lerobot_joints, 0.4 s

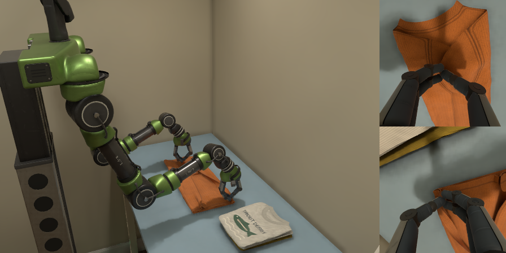R joints -12 15 91 -17 -69 -154, 614 -142 830, 0 0 -100, -97 23 0, 0, tips 0 -4 140, 12 6 144, -12 6 144. L joints 4 2 111 15 -76 158, 527 222 852, 0 1 -100, 94 -34 0, 0, tips 0 5 141, 12 -6 144, -12 -7 144. Torso joints 609. Base. Camera 37 -1225 1693, 32 86 -39, 93 -36 -3
{"right_j1.pos": -11.6, "right_j2.pos": 14.7, "right_j3.pos": 90.9, "right_j4.pos": -16.9, "right_j5.pos": -69.0, "right_j6.pos": -154.5, "right_grip.pos": 0, "right_thumb_x.pos": 0.0, "right_thumb_y.pos": -3.5, "right_thumb_z.pos": 140.4, "right_index_x.pos": 11.5, "right_index_y.pos": 5.9, "right_index_z.pos": 143.9, "right_middle_x.pos": -11.5, "right_middle_y.pos": 5.9, "right_middle_z.pos": 144.0, "left_j1.pos": 3.6, "left_j2.pos": 1.7, "left_j3.pos": 111.3, "left_j4.pos": 15.1, "left_j5.pos": -75.8, "left_j6.pos": 157.6, "left_grip.pos": 0, "left_thumb_x.pos": 0.0, "left_thumb_y.pos": 4.9, "left_thumb_z.pos": 141.2, "left_index_x.pos": 11.5, "left_index_y.pos": -6.2, "left_index_z.pos": 144.4, "left_middle_x.pos": -11.5, "left_middle_y.pos": -6.5, "left_middle_z.pos": 144.0, "t1.pos": 609.3, "forward.pos": 0.0, "left.pos": 0.0, "turn_left.pos": 0.0}

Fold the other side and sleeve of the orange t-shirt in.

{"right_j1.pos": -11.6, "right_j2.pos": 14.5, "right_j3.pos": 91.0, "right_j4.pos": -16.7, "right_j5.pos": -68.8, "right_j6.pos": -154.7, "right_grip.pos": 0, "right_thumb_x.pos": 0.0, "right_thumb_y.pos": 12.1, "right_thumb_z.pos": 131.2, "right_index_x.pos": 11.5, "right_index_y.pos": -8.8, "right_index_z.pos": 136.6, "right_middle_x.pos": -11.5, "right_middle_y.pos": -8.9, "right_middle_z.pos": 136.6, "left_j1.pos": 3.8, "left_j2.pos": -0.5, "left_j3.pos": 111.9, "left_j4.pos": 15.5, "left_j5.pos": -74.4, "left_j6.pos": 156.6, "left_grip.pos": 0, "left_thumb_x.pos": 0.0, "left_thumb_y.pos": -12.9, "left_thumb_z.pos": 131.1, "left_index_x.pos": 11.5, "left_index_y.pos": 9.8, "left_index_z.pos": 136.4, "left_middle_x.pos": -11.5, "left_middle_y.pos": 9.4, "left_middle_z.pos": 136.0, "t1.pos": 609.3, "forward.pos": -0.1, "left.pos": 0.0, "turn_left.pos": 0.0}
